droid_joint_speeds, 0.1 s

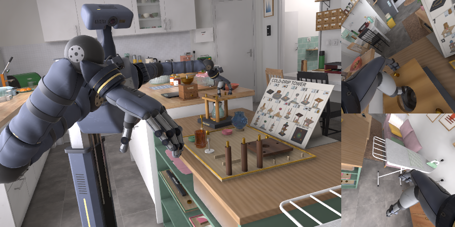R joints -19 70 61 116 81 -97 8, 374 -500 299, 0 0 -100, 100 0 0, 96, tips 15 -12 123, 21 106 124, 4 106 125, -13 107 122, -28 104 102. L joints 106 96 -106 81 70 -58 32, 438 708 165, -2 -1 -100, -75 -66 2, 52, tips 15 -13 124, 23 -80 125, 7 -80 125, -10 -42 56, -22 -41 51. Torso joints 676. Base. Camera 564 -992 496, -27 93 -24, 96 25 -9

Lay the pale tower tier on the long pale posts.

[0.00, 0.00, 0.00, 0.00, 0.00, 0.00, 0.00, 0.00, 0.000, 0.000, 0.000, 0.000, 0.000, 0.000, 0.000, 0.000, 0.000, 0.000, 0.000, 0.000, 0.000, 0.000, 0.000, -0.02, 0.00, -0.02, 0.01, 0.00, 0.03, 0.02, 0.61, 0.000, 0.000, 0.000, 0.000, 0.000, 0.000, 0.000, 0.000, 0.000, 0.000, 0.000, 0.000, 0.000, 0.000, 0.000, 0.000, 0.000, 0.000, 0.00]
